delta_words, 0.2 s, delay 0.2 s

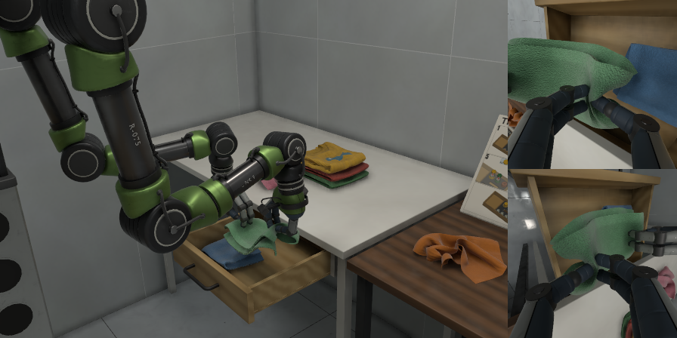R 28 620 1111, -26 85 46, -52 -52 67, 1, tips 0 -7 141, 12 11 146, -12 11 146. L -61 663 1223, 37 86 -35, -53 50 68, 3, tips 0 8 142, 12 -12 146, -12 -12 146. Base. Camera 1479, -2 38 92, 100 5 0

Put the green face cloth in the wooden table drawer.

R right 8 down 7 near 15 tipaway 0 close 1t500515493i500485493m500484492 L right 18 down 39 near 26 tipaway 2 tipleft 2 close 3t500485492i500516493m500516493 B500500500
